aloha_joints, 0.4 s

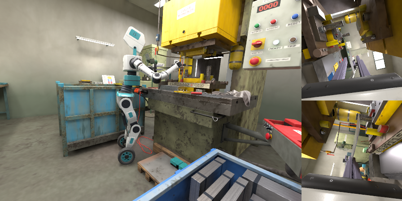R joints 44 42 -19 93 -54 64 36, 534 -124 1067, 21 98 0, 0 0 -100, 2. L joints 64 84 -60 110 -8 35 3, 508 214 1090, 50 -87 1, -9 -4 99, 37. Torso joints 373. Base. Camera -150 -1609 890, 27 95 -16, 96 -26 4
[1.123, 1.460, -1.039, 1.916, -0.140, 0.614, 0.058, 0.29, 0.771, 0.733, -0.325, 1.618, -0.946, 1.123, 0.625, 0.01, 0.373, 0.000, 0.000, 0.000]

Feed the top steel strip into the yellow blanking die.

[1.172, 1.203, -1.081, 1.798, -0.257, 0.771, 0.185, 0.29, 0.762, 0.728, -0.318, 1.621, -0.938, 1.117, 0.615, 0.00, 0.374, 0.000, 0.000, 0.000]
